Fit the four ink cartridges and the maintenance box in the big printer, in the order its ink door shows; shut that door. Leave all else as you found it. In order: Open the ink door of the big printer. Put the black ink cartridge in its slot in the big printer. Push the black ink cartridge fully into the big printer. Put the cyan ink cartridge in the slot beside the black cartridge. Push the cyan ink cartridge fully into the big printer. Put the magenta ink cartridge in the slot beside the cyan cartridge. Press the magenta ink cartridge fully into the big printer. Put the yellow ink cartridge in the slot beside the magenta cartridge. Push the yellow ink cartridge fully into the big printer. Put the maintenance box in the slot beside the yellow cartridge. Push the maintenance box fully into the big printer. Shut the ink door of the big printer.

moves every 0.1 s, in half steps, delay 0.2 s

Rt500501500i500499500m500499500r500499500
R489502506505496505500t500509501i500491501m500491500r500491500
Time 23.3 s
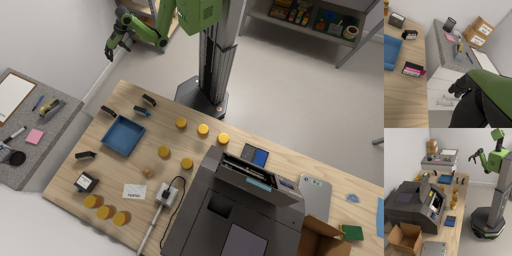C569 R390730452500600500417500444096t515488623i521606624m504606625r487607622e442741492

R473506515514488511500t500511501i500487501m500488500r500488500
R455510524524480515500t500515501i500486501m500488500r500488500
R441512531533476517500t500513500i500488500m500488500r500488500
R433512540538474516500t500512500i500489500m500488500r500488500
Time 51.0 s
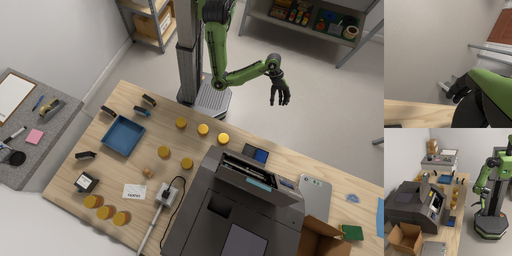C569 R593739376492553416579555527074t515502624i522591626m504591625r487592621e516739417

B429504441
B432504442
B434503444
B437503448
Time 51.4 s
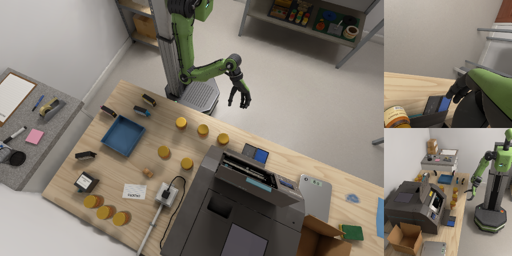C569 R540739376476553419583555512074t515502624i522591626m504591625r487592621e473739430

B439503449
B443503452
B448503456
B452502460
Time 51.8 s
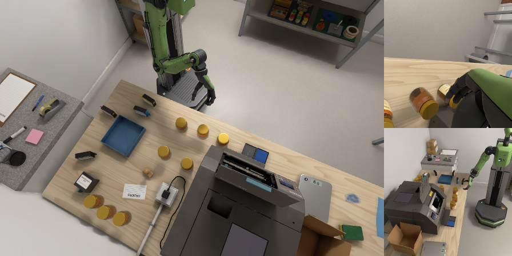C569 R500739383465553423584555500074t515502624i522591626m504591625r487592621e446739443

B456502465
B461502468
B467501472
R502500498 B472501478
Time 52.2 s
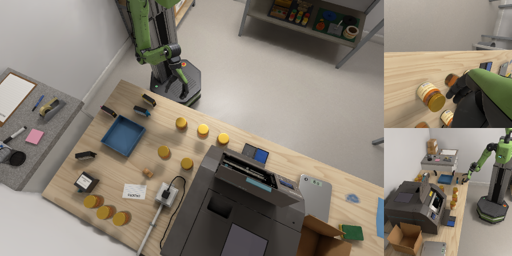C569 R462738395454553429583555488074t515502624i522591626m504591625r487592621e415739464

B477501482
R504500499 B483501486
B489501491
hold
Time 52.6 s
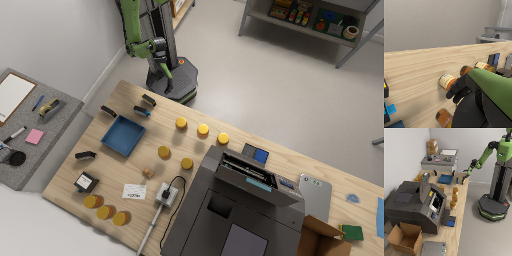C569 R446738402450553432582555483074t515502624i522591626m504591625r487592621e406739472

B503501494
B514500485
B526500472
R501502496 B538499459
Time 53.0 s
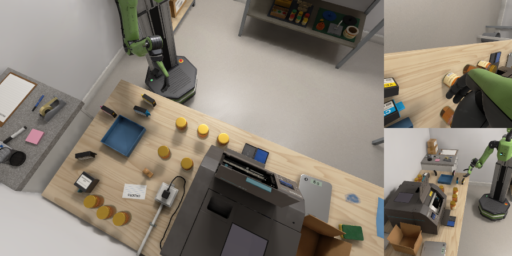C569 R443738404449553432582555482074t515502624i522591626m504591625r487592621e404739473

B548498448
R499504496 B556497441
B561496438
B564496436
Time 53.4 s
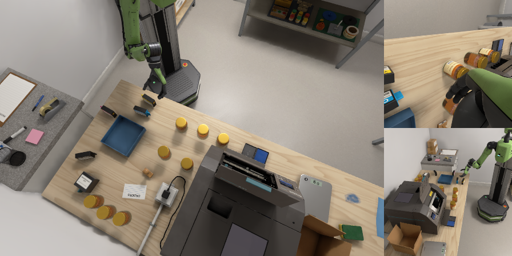C569 R438738392443553437580555474074t515502624i522591626m504591625r487592621e405739465

B565495436
B563495439
B558496445
B552496453
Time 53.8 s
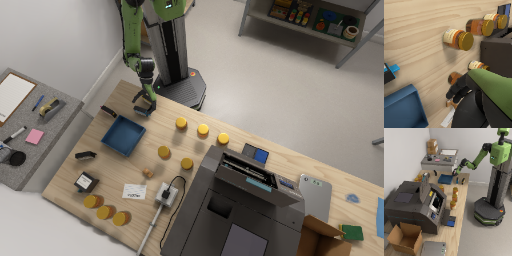C569 R422739369431553450572555459074t515502624i522591626m504591625r487592621e404739446

B543497460
B532498471
B520498484
R501496504 B509498494
